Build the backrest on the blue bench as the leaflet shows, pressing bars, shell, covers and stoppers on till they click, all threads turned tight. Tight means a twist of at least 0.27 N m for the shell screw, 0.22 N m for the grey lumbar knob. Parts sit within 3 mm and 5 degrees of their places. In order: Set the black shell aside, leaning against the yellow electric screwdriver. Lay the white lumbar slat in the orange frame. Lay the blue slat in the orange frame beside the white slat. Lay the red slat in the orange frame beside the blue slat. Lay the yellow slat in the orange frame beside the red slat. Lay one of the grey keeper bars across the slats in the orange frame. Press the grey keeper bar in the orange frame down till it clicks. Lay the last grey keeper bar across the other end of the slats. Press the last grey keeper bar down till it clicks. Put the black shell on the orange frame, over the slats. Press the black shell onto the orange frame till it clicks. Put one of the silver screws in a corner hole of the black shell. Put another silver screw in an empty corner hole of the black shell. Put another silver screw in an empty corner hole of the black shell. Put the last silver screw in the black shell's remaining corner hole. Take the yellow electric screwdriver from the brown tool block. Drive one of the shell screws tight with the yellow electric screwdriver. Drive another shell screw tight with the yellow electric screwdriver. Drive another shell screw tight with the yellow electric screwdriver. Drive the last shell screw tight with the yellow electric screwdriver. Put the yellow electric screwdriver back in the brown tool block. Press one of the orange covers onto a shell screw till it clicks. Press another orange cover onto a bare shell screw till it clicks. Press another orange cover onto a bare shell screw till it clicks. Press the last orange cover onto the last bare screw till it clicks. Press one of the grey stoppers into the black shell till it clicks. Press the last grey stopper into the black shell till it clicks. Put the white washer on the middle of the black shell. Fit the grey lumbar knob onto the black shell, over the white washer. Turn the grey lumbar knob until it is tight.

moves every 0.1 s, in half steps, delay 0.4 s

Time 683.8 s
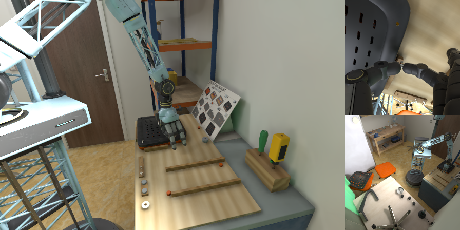C525 R490624452501600497549496413003t500485659i530598675m500510660r470594676e440451433

R514512512
hold
hold
R499498498500500500500
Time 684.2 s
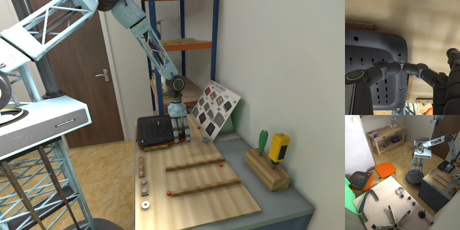C525 R502625462501600496520496402003t500485659i530598675m500510660r470594676e439459442

hold
hold
R500504500
R503508501500502500500
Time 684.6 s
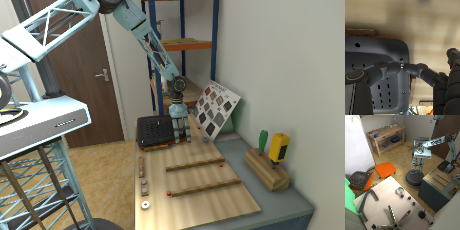C525 R503625463501600496518496402003t500485659i530598675m500510660r470594676e439461443

R503510501
R500508500
R497508499
R499508498
hold
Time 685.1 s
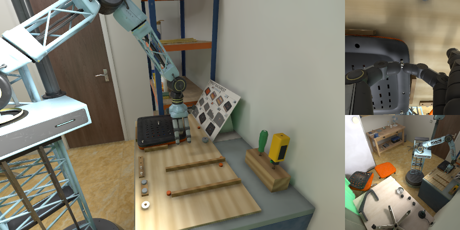C525 R503626463501600496518496402003t500485659i530598675m500510660r470594676e440462444

hold
hold
R498502501
R498506501498500501500t500505497m500493496
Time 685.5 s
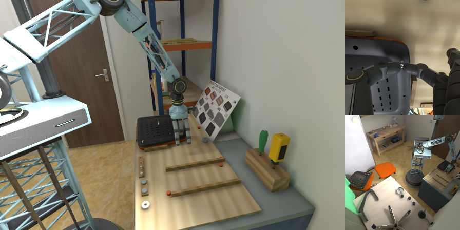C525 R503628463501600496517496402003t500485659i530598675m500510660r470594676e440463444

R500506500t500502499m500498499
Rt500499500m500501500
hold
Rt500498500m500501500
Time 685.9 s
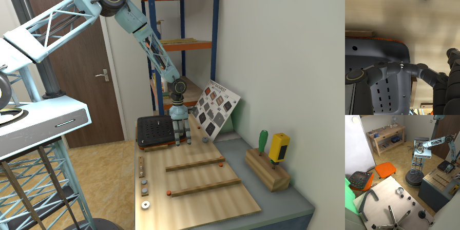C525 R503628463501600496517496402003t500485659i530598675m500510660r470594676e441463444

Rt500497500i500506497m500504500r500507497
Rt500495500i500515491m500507500r500518490
Rt500494500i500519487m500508500r500518490
Rt500496499i500516488r500516490
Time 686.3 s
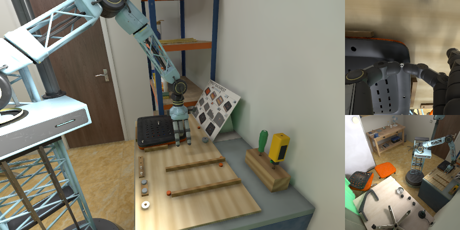C525 R503629463500600495517495402004t500484659i530598675m500511660r470594676e441464445

Ri500512491r500512492
Ri500509493r500510493
Rr500508493
Ri500502498r500506495
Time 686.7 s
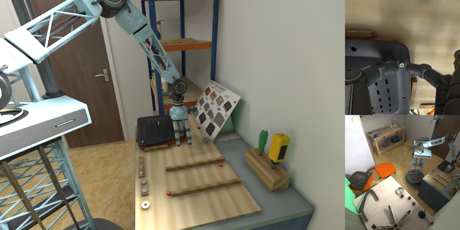C525 R503629463501600495517495402015t500479659i530613666m500518660r470610667e441464445

Ri500501499
hold
Ri500503497
Ri500503497
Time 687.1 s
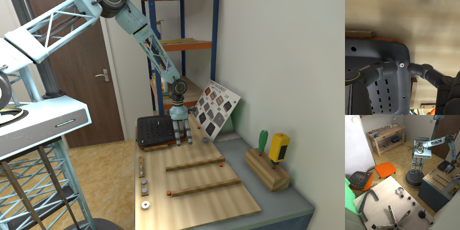C525 R503629463501600495517495402018t500478657i530624658m500520660r470622659e441464445

hold
R491494489500494500500t500499501m500501500
R476484472501486502500
R458482453503472501500t500499500
R444490433503456501500
R436500424501444502500
R435504422501436502500
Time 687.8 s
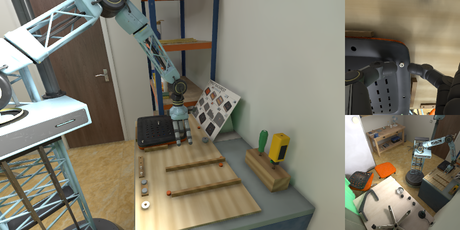C525 R503629463501600495518495402019t500478658i530623659m500520660r470625657e441464444

R434506425501434502500
R437504426500432500500
R437504426500432500500
R438504427500430500500
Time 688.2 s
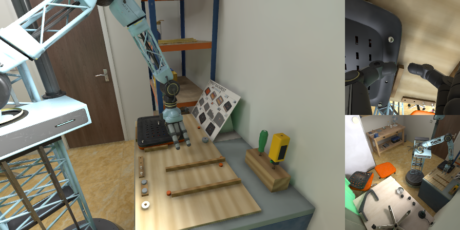C525 R492627451501600496545496411020t500477658i530622659m500521660r470625657e441455434

R437506426501432502500
R437506426500432500500
R436506424498436501500
R434504425498442501500
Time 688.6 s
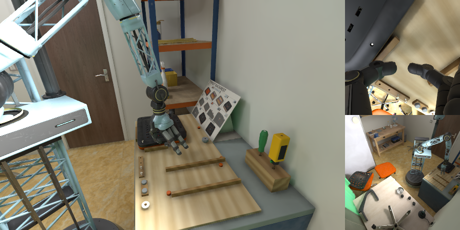C525 R479628436503600498582496442020t500477658i530622659m500521660r470625657e444448423

R442504430500450500500
R449504437500460500500
R463502457498474501500
R481500479
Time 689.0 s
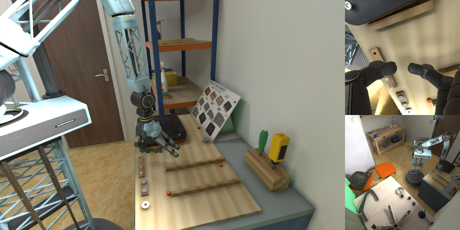C525 R466629422504600500599496487020t500477658i530622659m500521660r470625657e445445415

hold
hold
hold
R502516499500500500500
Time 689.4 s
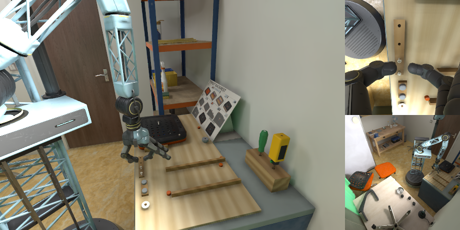C525 R455630410504600501598496517020t500477658i530622659m500521660r470625657e446445413

R503530498501500497500
R504534500
R501526502
R500518500
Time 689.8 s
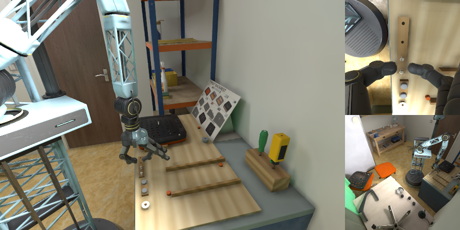C525 R454630409504600500598496518020t500477658i530622659m500521660r470625657e446445413

R499514498
hold
hold
hold
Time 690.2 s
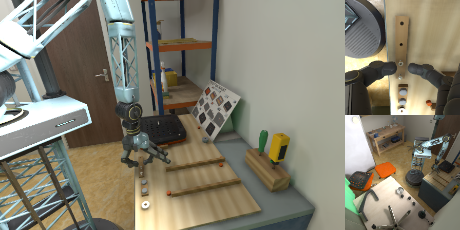C525 R455635409505600501598495518020t500477658i530622659m500521660r470625657e449451417

Rt500504500i500502498m500496500
Rt500505500m500494500
Rt500505500
Rt500504500m500494499
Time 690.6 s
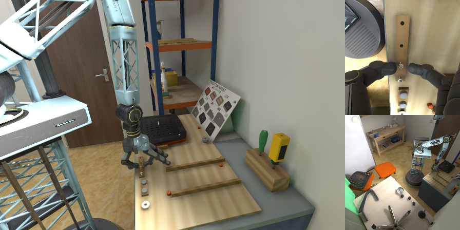C525 R455637409505600501598495518020t500477658i530622659m500521660r470625657e450453418

Rt500503500m500494499
Rt500503500m500495500
Rt500504500m500495500
Rt500504500m500495500
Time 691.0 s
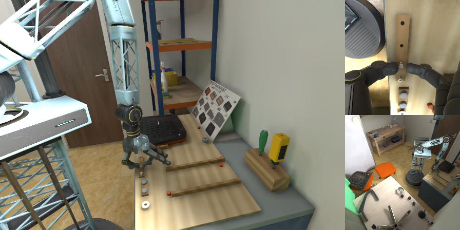C525 R455637409505600501598495518012t500481658i530622660m500516661r470625657e450453418

Rt500500499m500499500
Rt500501498i500502498m500496497r500498502
Rt500503497i500498501m500493495r500493506
Rt500505497i500494505m500491494
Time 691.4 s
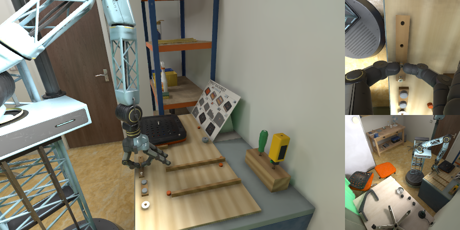C525 R455637409505600501598495518004t500483658i530621660m500511660r470625657e450452418

Ri500493506m500492495r500493506
Rt500506497i500494504m500491495r500492506
Ri500495504r500492506
Ri500495503r500492506
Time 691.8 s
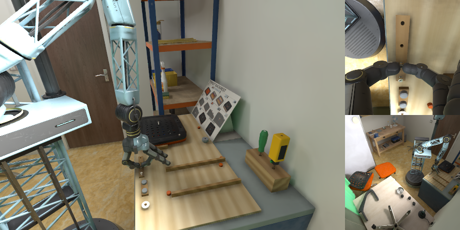C525 R455637409505600501598495518003t500483658i530620661m500510660r470623658e450453418

Ri500494504r500492505
hold
R499496498i500495503
R499492498501500502500r500492505
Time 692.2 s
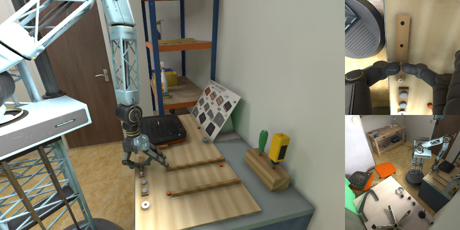C525 R455637409505600501598495518003t500483658i530611668m500510660r470615665e450452418

R499486498r500492505
R501480502i500498501r500492505
R502462508i500498501r500492504
R505450520500498500500
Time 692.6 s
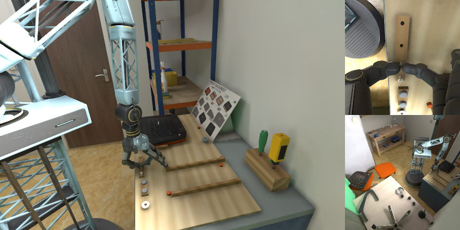C525 R455637409506600501598494518003t500484658i530605672m500510660r470611668e449452419

R513454553500494500500
R522470587500492500500i500498501r500496502
R528484609498490501500
R528490614499488503500
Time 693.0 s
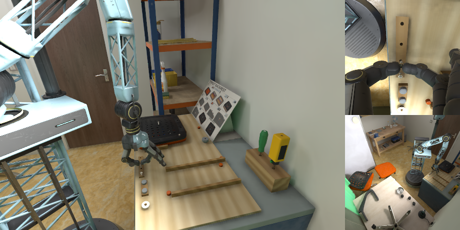C525 R455632409505600501598495518003t500484658i530602673m500510660r470602673e447448415

R528490614501488502500
R530490613502488499500e497510523
R530490613502486499500e500512523
R527492612500484500500e503518524
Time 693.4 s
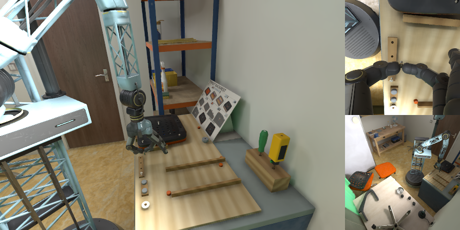C525 R459625424505600501597495523003t500484658i530601674m500510660r470597676e440442417

R527492612500484500500
R527490612502486499500
R529490611502486499500
R529492611502484499500
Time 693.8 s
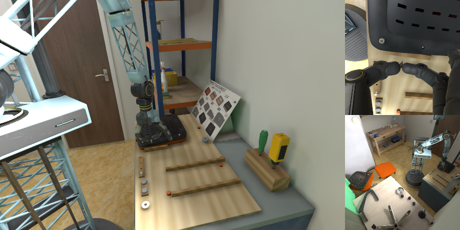C525 R465624444504600501595496530003t500484658i530600674m500510660r470596676e439443422

R528492614502484499500
R527490612502484499500
R527490612502486499500
R529490611502486499500
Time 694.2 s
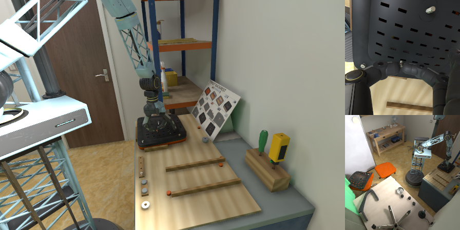C525 R471622467504600501591496540003t500484658i530600674m500510660r470596676e440448428

R528492614502486499500
R529490611502486499500
R527490612502488499500
R529492611502488499500
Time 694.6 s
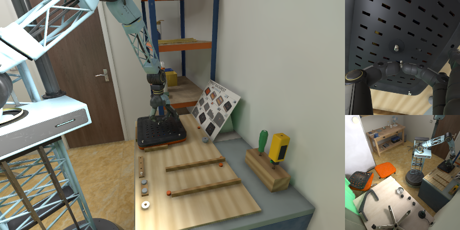C525 R478620493504600502586496551003t500484658i530600674m500510660r470596676e442456435

R527502607502490499500
R524512595502492499500
R515532564502494499500
R507546531
